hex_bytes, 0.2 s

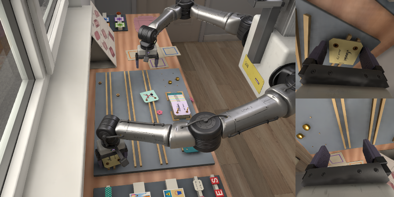R 18 779 1149, 0 100 0, -99 0 -13, 88. L -113 859 610, 0 100 0, -92 0 -39, 88. Base. Camera 894, 2 66 75, 100 -3 0

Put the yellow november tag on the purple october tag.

8008008008008008000F780080080080080080043E800800800
